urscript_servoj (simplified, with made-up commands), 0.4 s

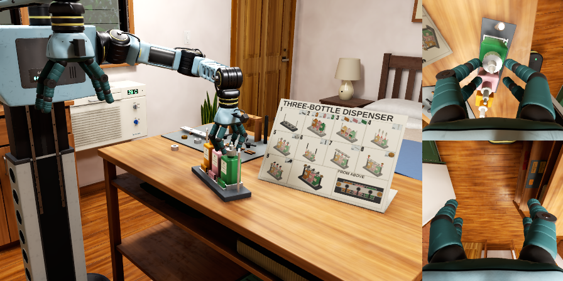R joints 115 21 -101 64 -69 98 133, 555 -125 382, 0 0 -100, 0 100 0, 112, tips 19 -66 131, 19 66 131, -19 66 131, -19 -66 131. L joints 56 66 -60 92 -104 89 -75, 484 386 148, 0 0 -100, -14 -99 0, 39, tips 18 27 131, 19 -28 131, -19 -27 131, -19 27 131. Torso joints 795. Base. Camera 1315 -444 548, -70 64 -31, 67 74 1
right: servoj([2.0004, 0.3701, -1.7582, 1.1234, -1.2007, 1.7186, 2.3155])
right: rq_move(0)
right: set_thumb([0.019, -0.066, 0.131])
right: set_index([0.019, 0.066, 0.131])
right: set_middle([-0.019, 0.066, 0.131])
right: set_ring([-0.019, -0.066, 0.131])
left: servoj([0.9814, 1.1501, -1.0452, 1.6096, -1.8070, 1.5566, -1.3122])
left: rq_move(167)
left: set_thumb([0.018, 0.027, 0.131])
left: set_index([0.019, -0.028, 0.131])
left: set_middle([-0.019, -0.027, 0.131])
left: set_ring([-0.019, 0.027, 0.131])
set_torso([0.795])
set_base([0.000, 0.000, 0.0000])

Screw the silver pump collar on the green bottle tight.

right: servoj([2.0010, 0.3697, -1.7581, 1.1226, -1.2005, 1.7192, 2.3152])
left: servoj([0.9761, 1.0944, -1.0213, 1.5979, -1.8316, 1.5883, -0.2213])
left: rq_move(166)
set_base([0.000, 0.000, 0.0002])
